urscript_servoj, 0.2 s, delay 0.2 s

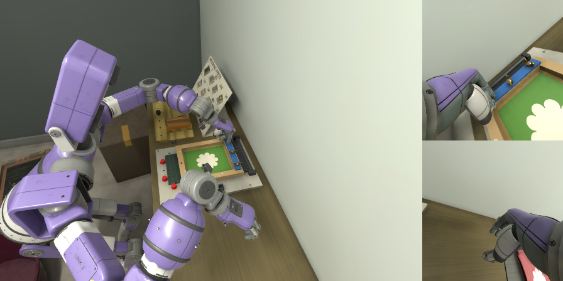R joints 119 64 -58 109 62 -100 59, 552 -327 191, 0 0 -100, 91 -41 0, 46, tips 15 17 125, 21 77 126, 4 77 126, -13 77 122. L joints 120 40 -82 94 60 -68 48, 645 123 70, 1 -1 -100, -98 17 -2, 0, tips 21 -44 80, 15 -66 128, 6 -44 74, -10 -40 66. Torso joints 291. Base. Camera 413 -584 822, 16 69 -71, 97 -23 0
servoj([2.0823, 1.1126, -1.0128, 1.8965, 1.0775, -1.7431, 1.0283]) # right
rq_move(134) # right
set_thumb([0.015, 0.017, 0.125]) # right
set_index([0.021, 0.077, 0.126]) # right
set_middle([0.004, 0.077, 0.126]) # right
set_ring([-0.013, 0.077, 0.122]) # right
servoj([2.0974, 0.6988, -1.4318, 1.6349, 1.0445, -1.1799, 0.8299]) # left
rq_move(255) # left
set_thumb([0.021, -0.044, 0.080]) # left
set_index([0.015, -0.066, 0.128]) # left
set_middle([0.006, -0.044, 0.074]) # left
set_ring([-0.010, -0.040, 0.066]) # left
set_torso([0.291])
set_base([0.000, 0.000, 0.0000])

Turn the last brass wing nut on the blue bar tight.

servoj([2.0836, 1.1151, -1.0112, 1.9030, 1.0793, -1.7461, 1.0312]) # right
rq_move(133) # right
set_thumb([0.015, 0.016, 0.125]) # right
set_middle([0.004, 0.078, 0.126]) # right
set_ring([-0.013, 0.076, 0.122]) # right
servoj([2.0962, 0.7147, -1.4323, 1.6596, 1.0489, -1.1942, 0.8366]) # left
set_index([0.020, -0.035, 0.119]) # left
set_middle([0.006, -0.044, 0.075]) # left
set_base([0.000, 0.000, 0.0002])
